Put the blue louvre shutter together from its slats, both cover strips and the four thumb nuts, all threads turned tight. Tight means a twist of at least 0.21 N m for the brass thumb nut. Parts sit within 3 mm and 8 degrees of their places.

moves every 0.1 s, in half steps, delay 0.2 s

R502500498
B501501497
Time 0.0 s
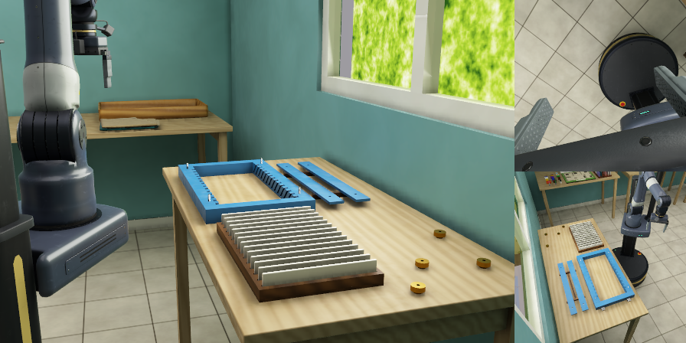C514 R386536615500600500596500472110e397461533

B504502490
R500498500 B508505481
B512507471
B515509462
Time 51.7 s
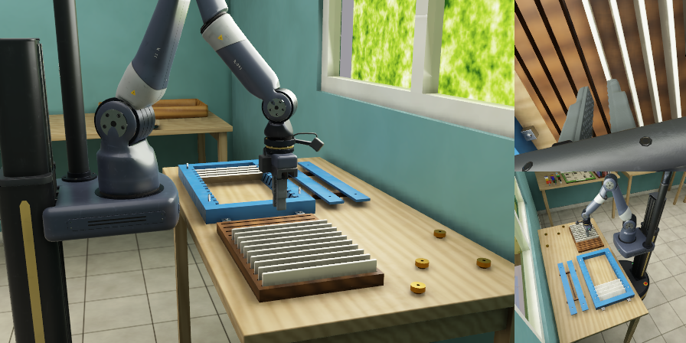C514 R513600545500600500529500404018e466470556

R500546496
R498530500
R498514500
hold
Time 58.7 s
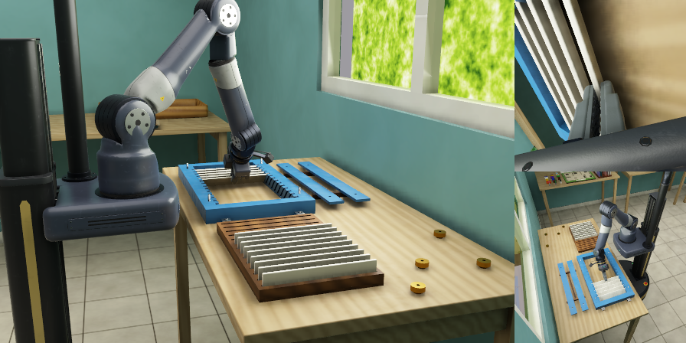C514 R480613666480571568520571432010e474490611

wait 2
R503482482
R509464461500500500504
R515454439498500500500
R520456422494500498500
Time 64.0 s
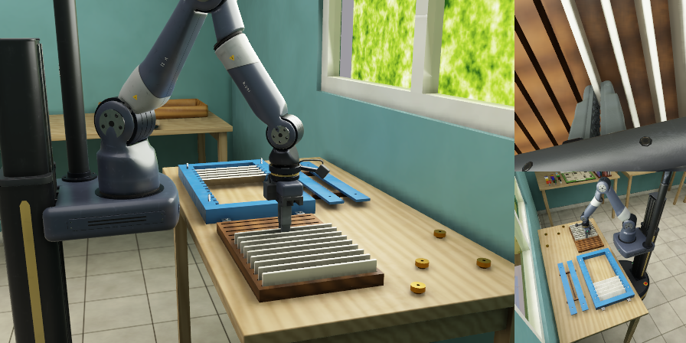C514 R515611537500600501528501404005e477478548

R498482500
R498466500
R498452502
R495438516
R491432535
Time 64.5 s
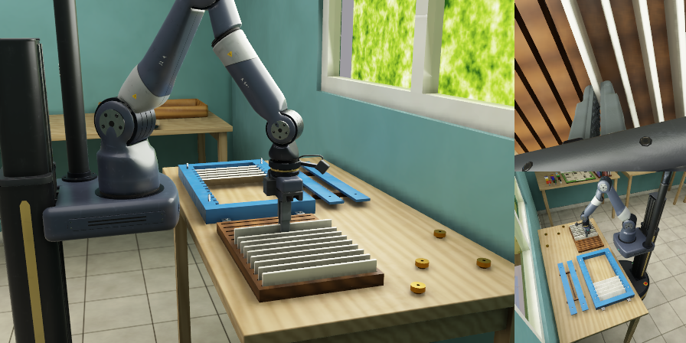C514 R515608537500600501528501404005e474476549

R481440566506500502500
R475452590512500503500
R472466602518500505500
R470478609525500506500
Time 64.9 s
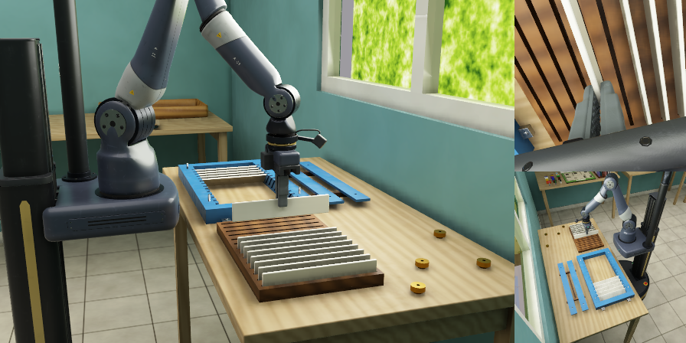C514 R513594545499600502528502404005e463469556

R469486615529500506500
R467492615529502508500
R471498613527502506500
R469502613529500506500
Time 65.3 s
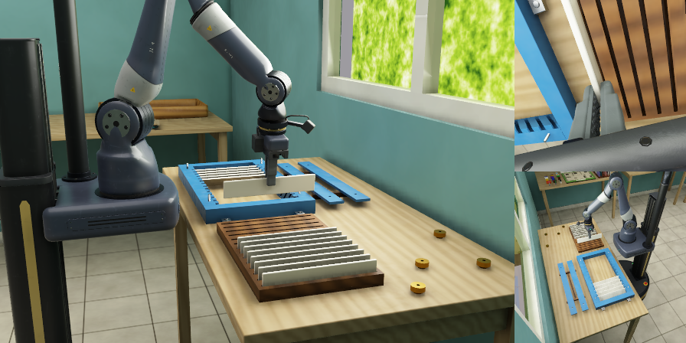C514 R506589568496598517528518406005e456465562

R469504613529500506500
R469506613529500506500
R471508615527502506500
R471512613527502506500
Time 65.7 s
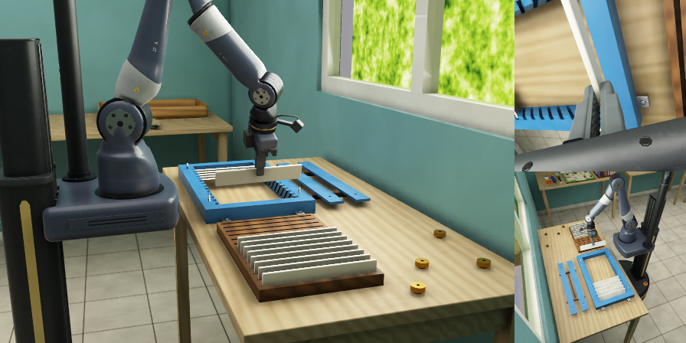C514 R500589592491593536526537411005e456465568

R470514611529500506500
R472516608529500506500
R472522606527502506500
R472526604525502506500
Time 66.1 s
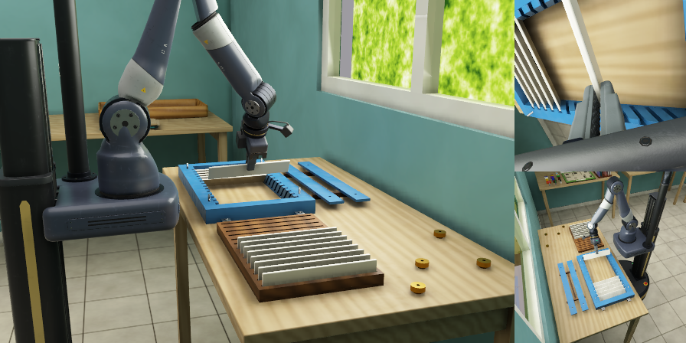C514 R493591617487584553523555420005e461468575

R475528592520502504500
R478530580514500503500
R485530561508500501500
R491528541
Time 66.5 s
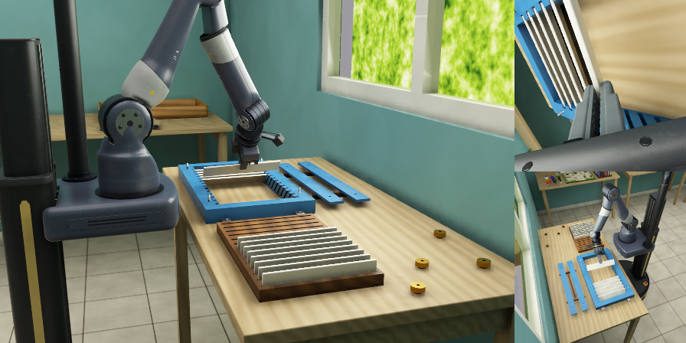C514 R487596639485573567520568430005e469474587

R495516518
hold
hold
R500500498
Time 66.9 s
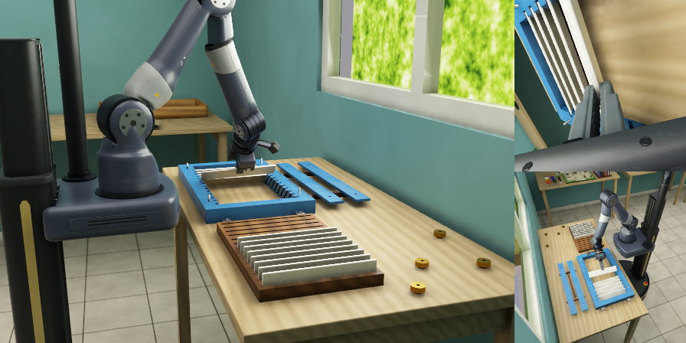C514 R485602649484571569520571432005e473479595

hold
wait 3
R496506502
R495512508
R495512510
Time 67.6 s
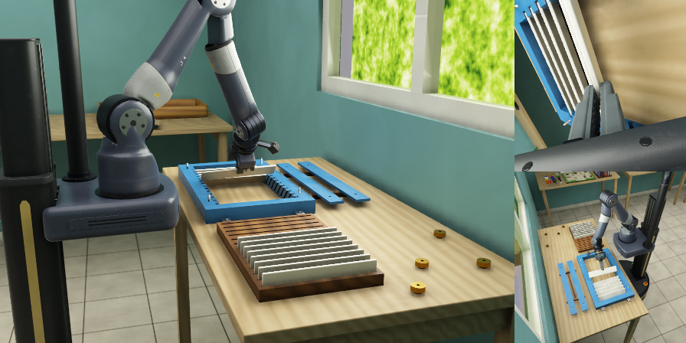C514 R485602649484571569520571432005e473480595

R494508506
R494510506498500500500
R495512510498498500500
R496520520498496502500
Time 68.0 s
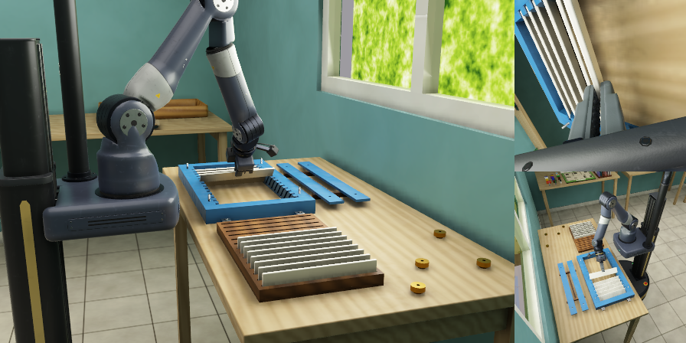C514 R484604651484571569519571432005e474481597

R494530527498494506500
R492532531
R492530527
R493518515
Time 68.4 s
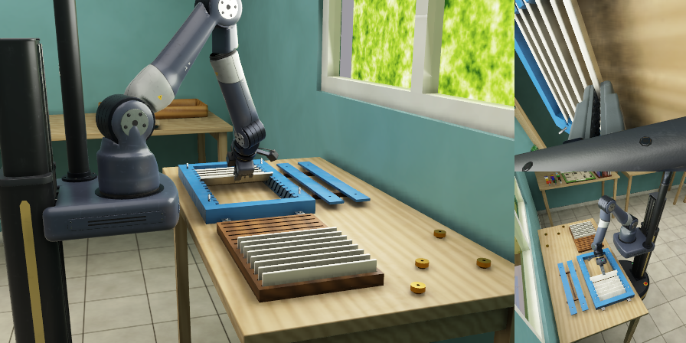C514 R483609656480571568520571432005e476485602

hold
hold
hold
R500500498500500500510
R500500498500500500509
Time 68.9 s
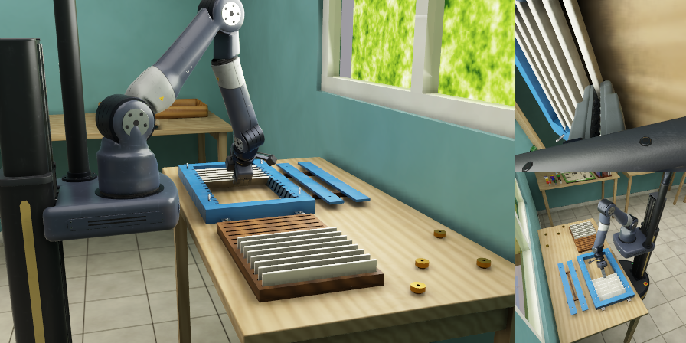C514 R482613659480571568520571432005e477489606

hold
hold
hold
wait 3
R500496498
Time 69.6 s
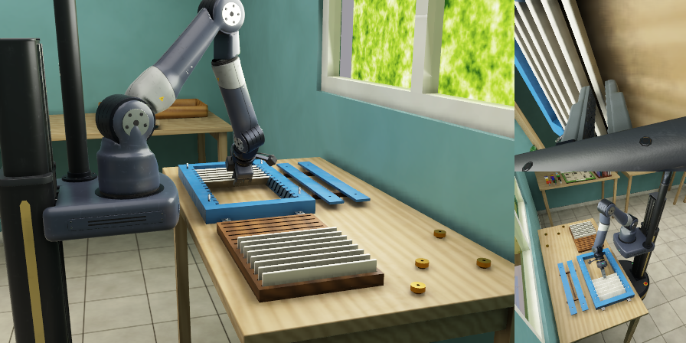C514 R482613659480571568520571432014e477489606

hold
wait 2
R503482482
R509464461498500500504
R515454441496500498500
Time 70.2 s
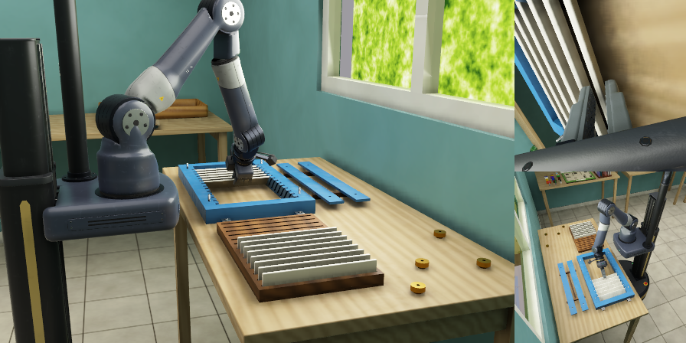C514 R482612659480571568520571432014e477489606

R520456424494500496500
R523462410488500497500
R526470400482500495500
R528476394477500494500
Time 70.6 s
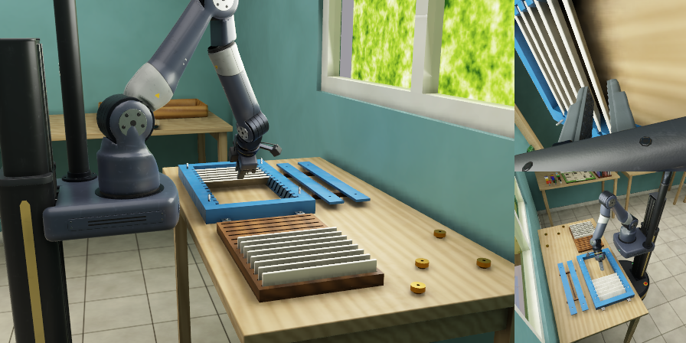C514 R486603645481574565521568429018e474481595

R528480394477500494500
R528486394477500494500
R528488392477500494500
R528488390477498494500
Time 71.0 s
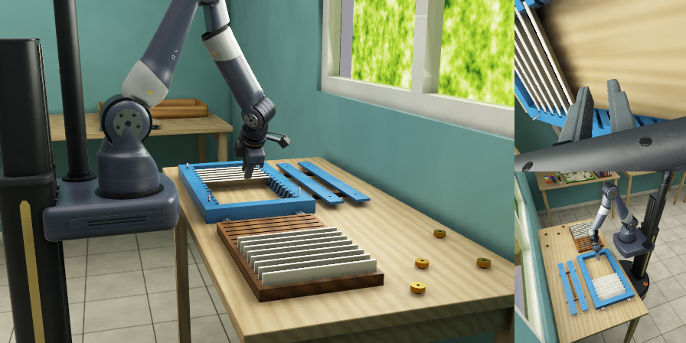C514 R492598623485583553523555420018e469473582

R528490390477498494500
R530492389477500494500
R530492389477500494500
R530492391477500494500
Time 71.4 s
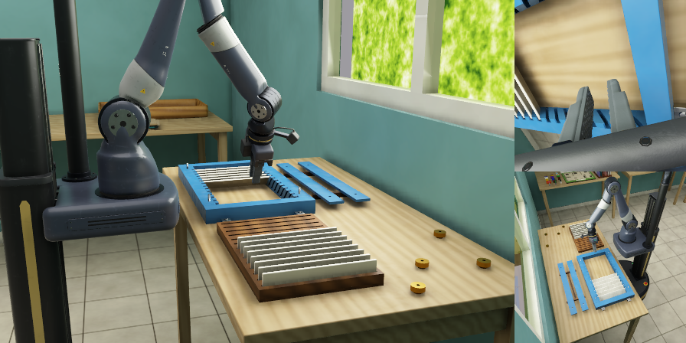C514 R498596599488591539526541412018e464469572

R530494389475500494500
R530494389475500494500
R529496387477500494500
R530496389477500494500
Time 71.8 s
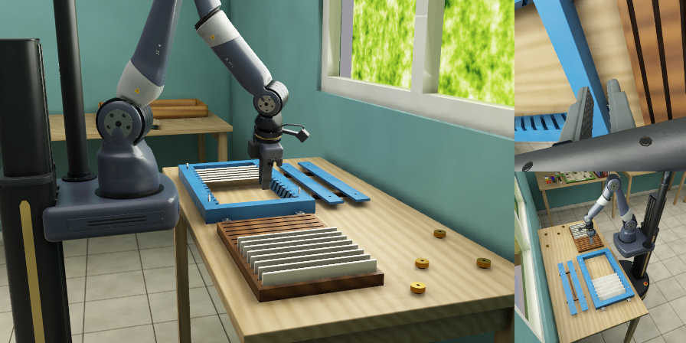C514 R504594576493597524527525407018e462467564

R530498391477500494500
R530498393477500494500
R528500400479498494500
R523500414486498497500
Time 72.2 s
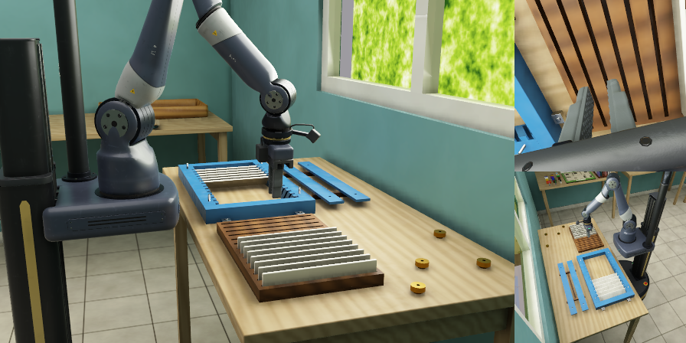C514 R511593552497600509528509404018e462468558

R517502436494500498500
R511502463
hold
hold
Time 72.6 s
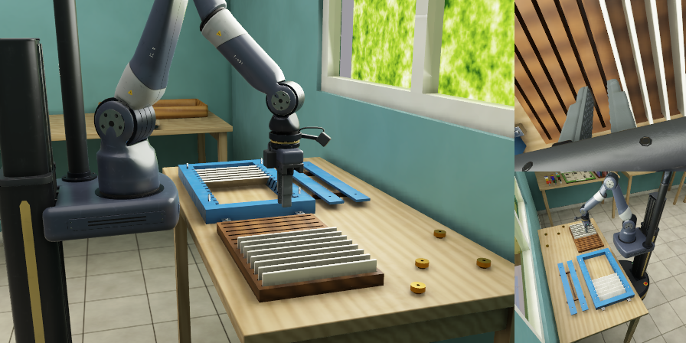C514 R515594537499600501528501404018e464470552

hold
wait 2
R498500502
hold
hold
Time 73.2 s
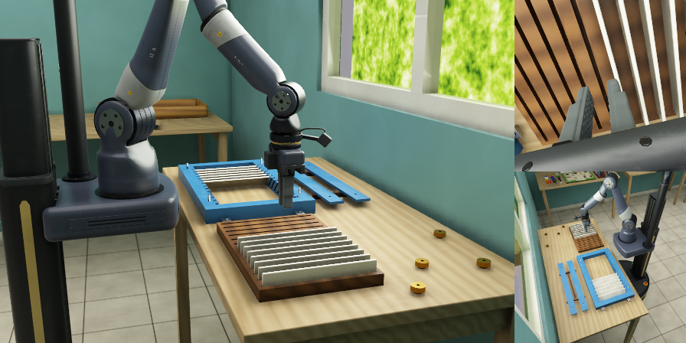C514 R516594536500600500528500404018e464470552

hold
R503520488
R506542475
R506554475
R505554484
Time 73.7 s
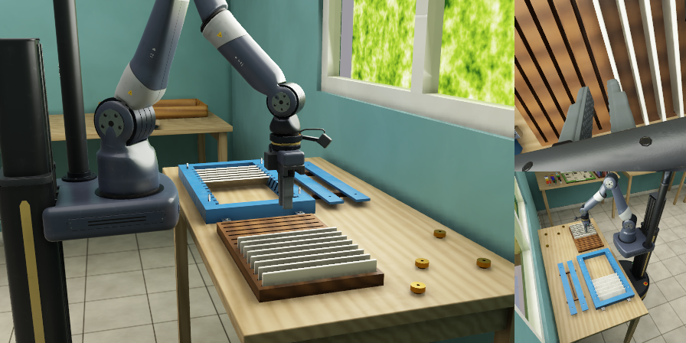C514 R516595535500600500528500404018e466471551

R503552492
R500546498
R498530500
R498512500
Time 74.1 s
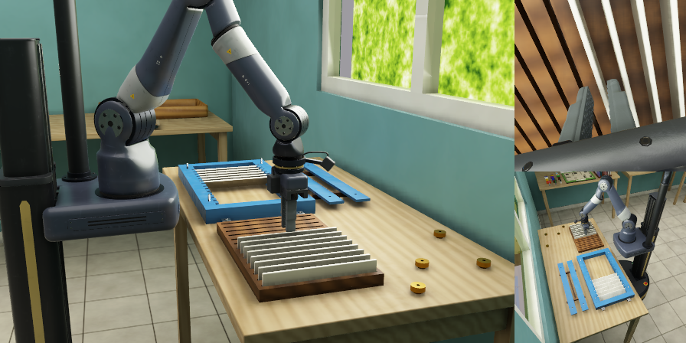C514 R517607531499600501528501404018e474477546

hold
R500500500
R500500500500500500482
hold
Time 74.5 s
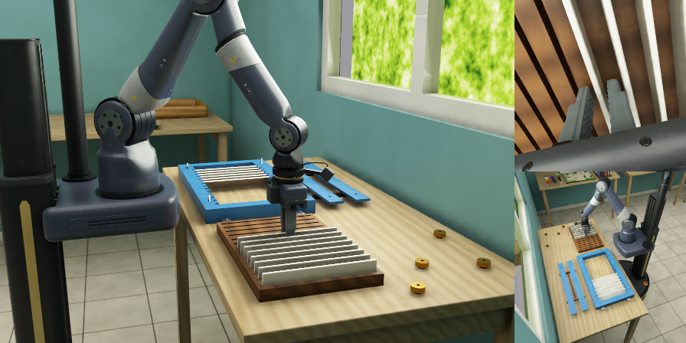C514 R517611531500600500528501404018e477480545

hold
hold
hold
hold
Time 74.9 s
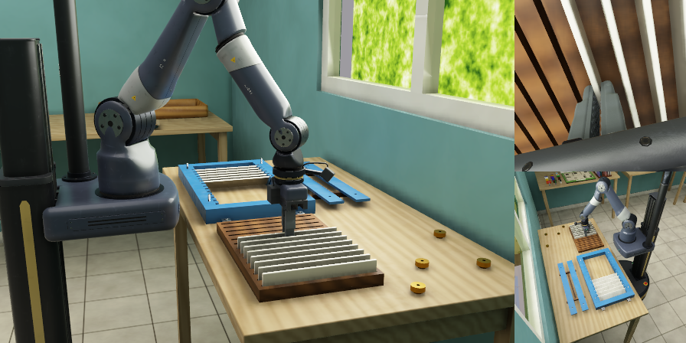C514 R517611531500600500528501404005e477480545

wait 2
R498490500
R498480500
R498466500
R498454502
R495440516
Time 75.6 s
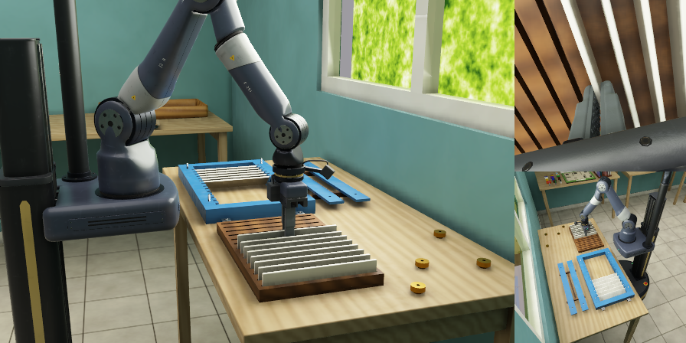C514 R517610531500600500528501404005e476479545

R491432535
R483438564506500502500
R475452588512500503500
R472466602520500504500
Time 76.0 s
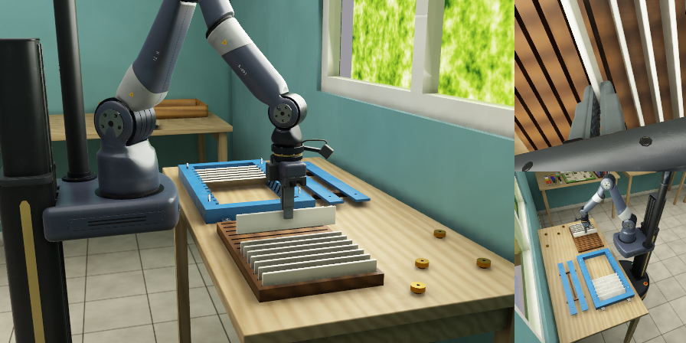C514 R516600533500600500528500404005e467472550

R470476609525500506500
R469486613527500506500
R469492613527500506500
R469498613529500506500
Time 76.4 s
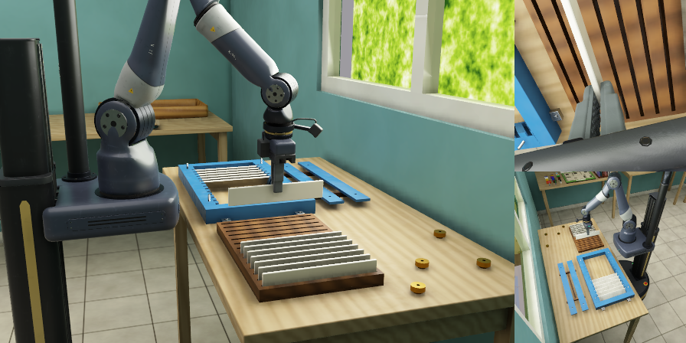C514 R510590555497599513528513405005e459467558

R469500613529500506500
R469502615527502506500
R471506613527502508500
R470510611529500508500
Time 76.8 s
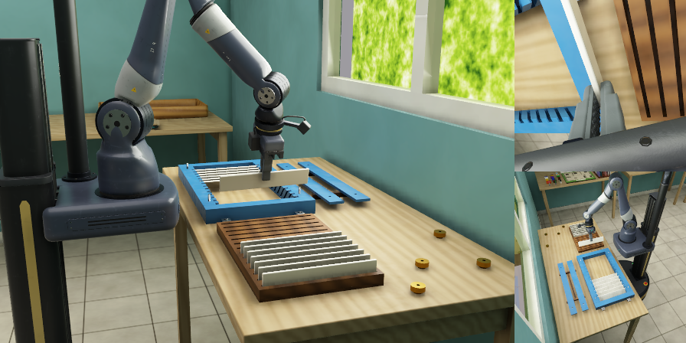C514 R503589580492595531527532409005e457466563

R470512611529500506500
R470514611527502506500
R470516609527502506500
R472520606527500506500
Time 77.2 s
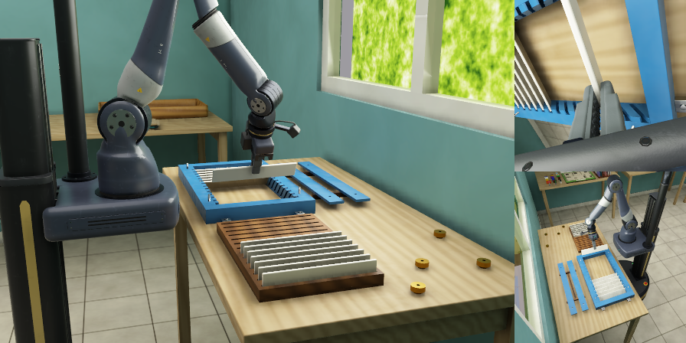C514 R497590604488586549524550417005e461467570

R474524602526500504500
R477528592520502504500
R478532580514502503500
R485530559
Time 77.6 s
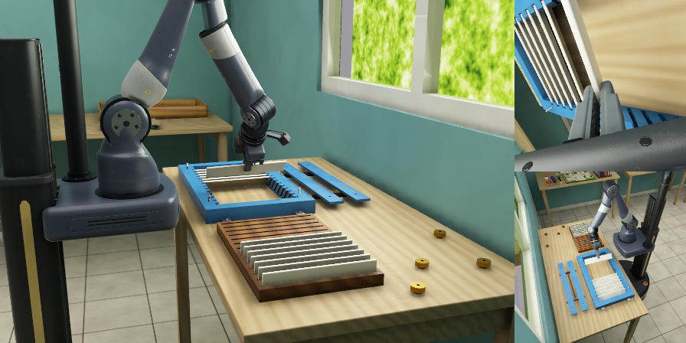C514 R491594627484575564521566428005e469472579

R489526539
R494516521
hold
hold
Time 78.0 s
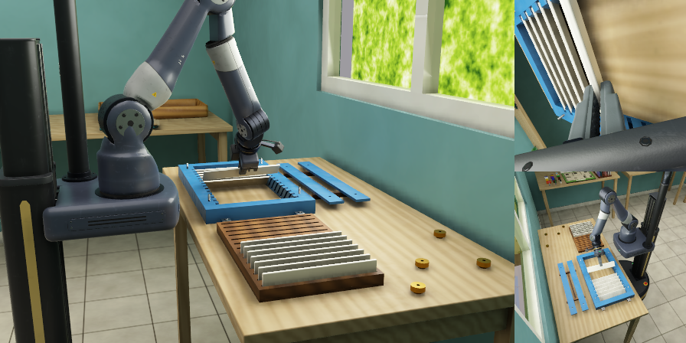C514 R487600640484571568520570432005e474478589

hold
R500500498
hold
R502500496
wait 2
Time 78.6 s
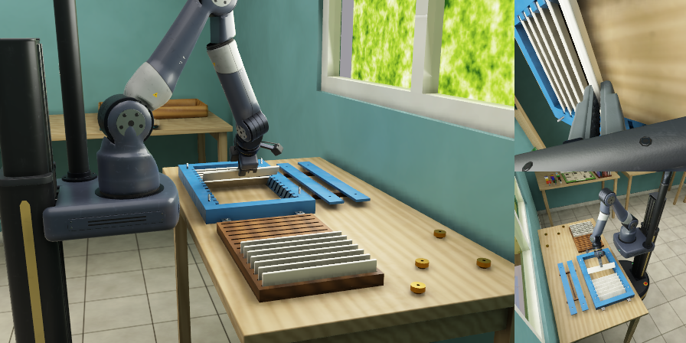C514 R487601641484571568520570432005e474479590

hold
R495510510502500500500
R492520521
R491518519
R493510511
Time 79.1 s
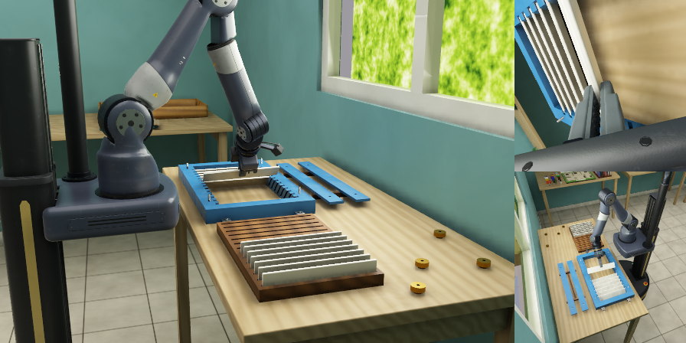C514 R487602642484571569520571432005e475480591

R494510506500500502500
R495512510500498502500
R494520521500496504500
R494528527498494506500
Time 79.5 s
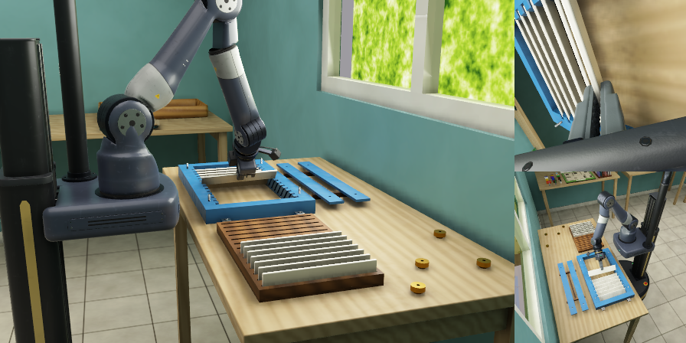C514 R485605645484571569520571432005e477482594

R492530531
R492528527
R493518517
hold
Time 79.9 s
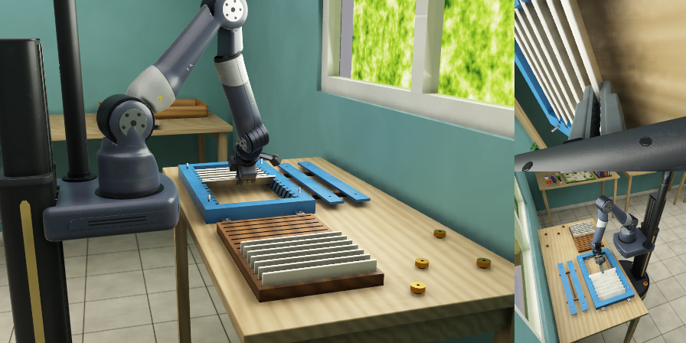C514 R484611651479570568519571432005e480488600

hold
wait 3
R498496498
hold
hold
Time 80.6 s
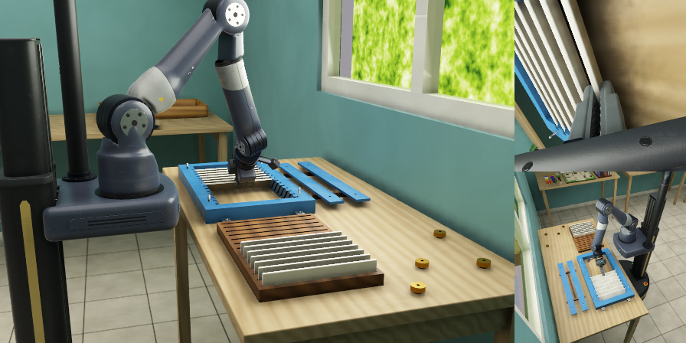C514 R484614653480570568519571432005e480490603

hold
R500498498500500500510
R500498498500500500509
hold
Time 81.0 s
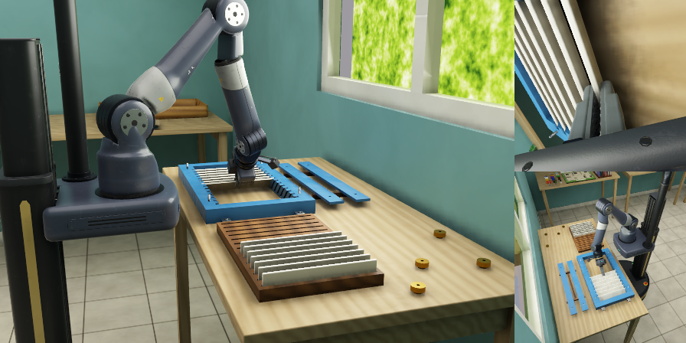C514 R483613653480571568520571432005e480490602

hold
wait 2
R503482484
R509464463500500500504
R515454441498500498500
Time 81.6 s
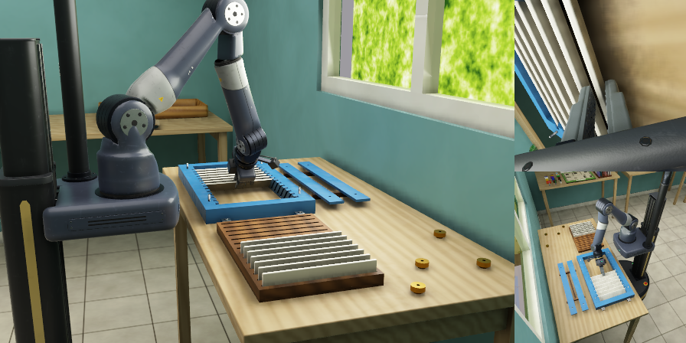C514 R484613653480571568519571432014e480489602

R520456424492500499500
R525462408486500497500
R526470398482500495500
R528476394479500494500
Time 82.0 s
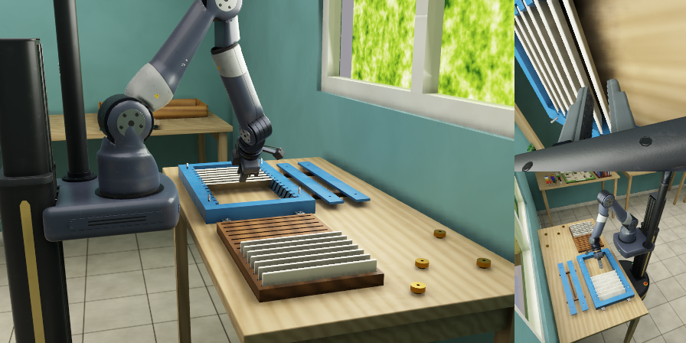C514 R488604639480573565520568429018e477481592

R528480392477500494500
R528484392477500494500
R528486392477498494500
R528488390475498494500
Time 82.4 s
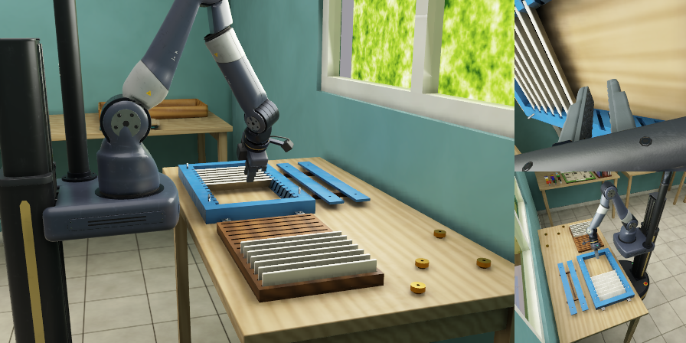C514 R494599616484583554523556420018e471473578

R530488389475500494500
R530490389477500494500
R529492387477500494500
R530492389477500494500
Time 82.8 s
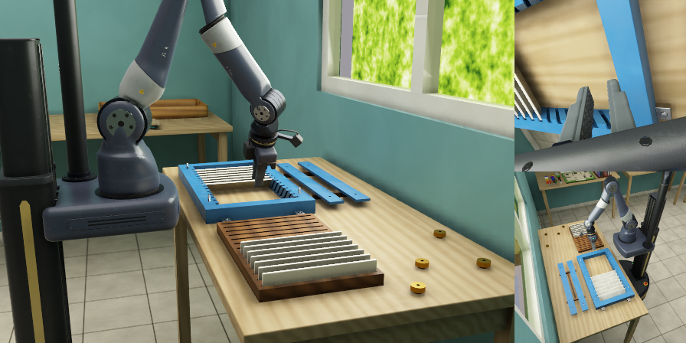C514 R499596596487590541525543413018e466470569

R530492389477500494500
R530494389477500494500
R530494389475500492500
R530496389475500492500
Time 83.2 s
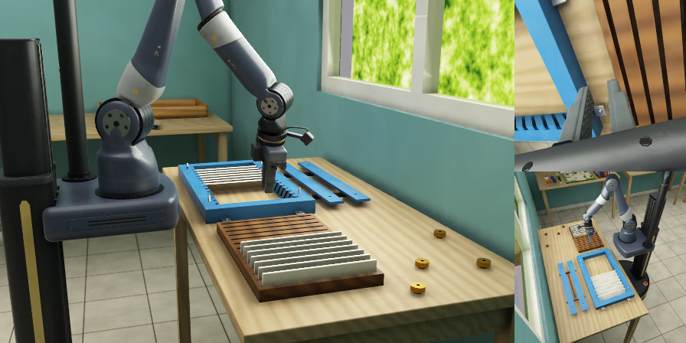C514 R506594569492597525527526407018e463468561

R530496389477500494500
R528498394478498496500
R526498400480498496500
R524500416486500495500
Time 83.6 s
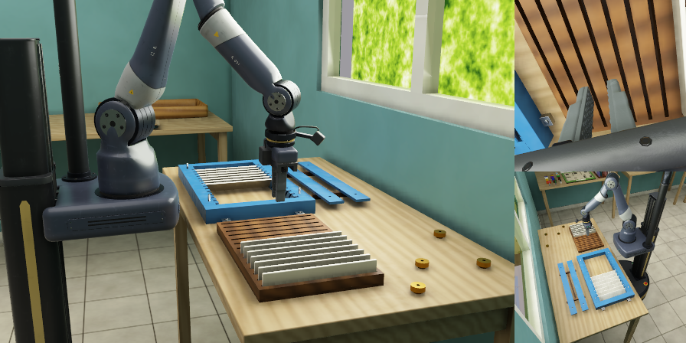C514 R513594546497600509528509404018e463469555

R519502434
R509502463
R503500488
hold
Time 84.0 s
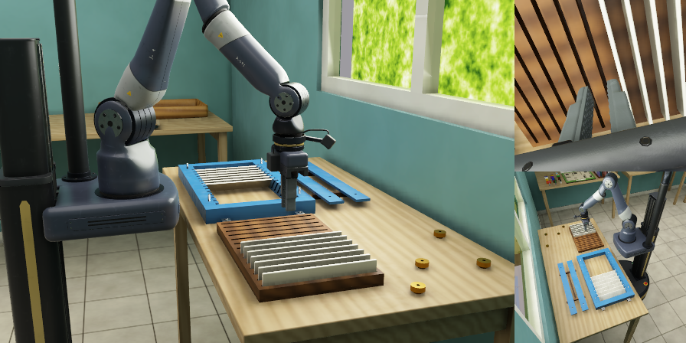C514 R517594529500600501528501404018e465471549

hold
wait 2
R498500502
hold
hold
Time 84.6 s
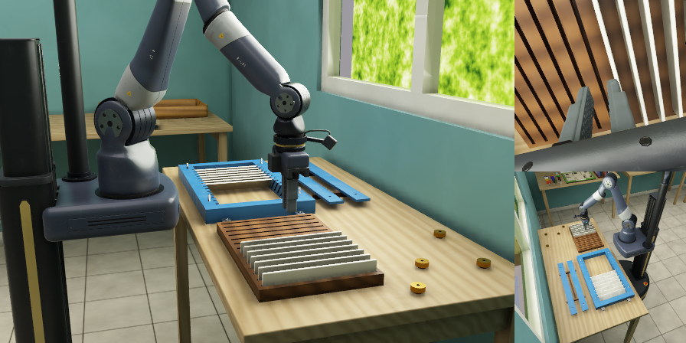C514 R517594529500600500528500404018e466471548

hold
R503520490
R506542477
R508554475
R505554484
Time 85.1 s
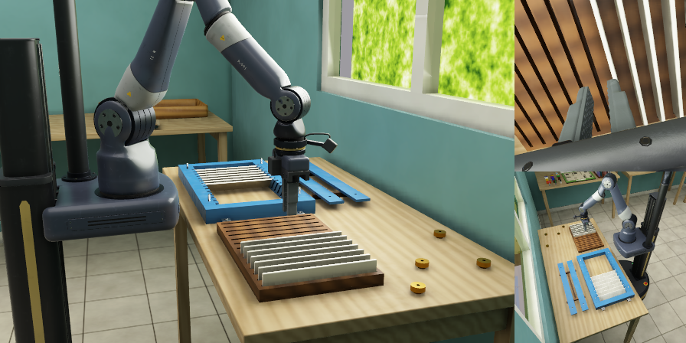C514 R518597528500600500528500404018e467472548

R501552492
R500546498
R500530500
R498514500
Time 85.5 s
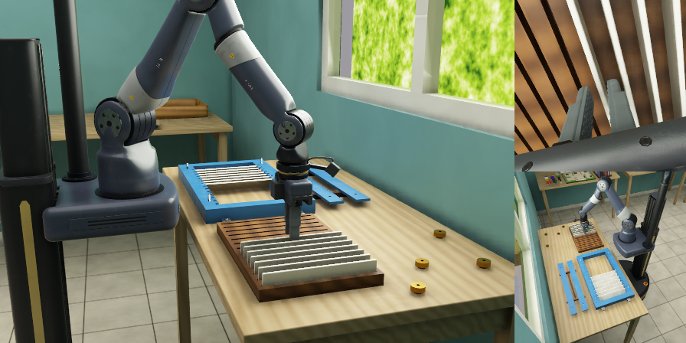C514 R519608525499600500528501404018e475479543

hold
hold
R500498500500500500482
hold
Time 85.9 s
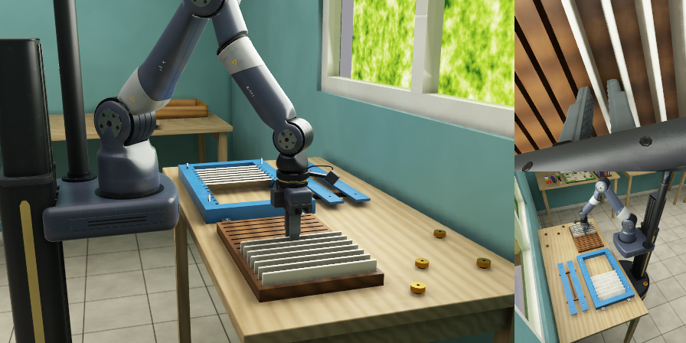C514 R519612525500600500528500404018e478481542

hold
hold
hold
hold
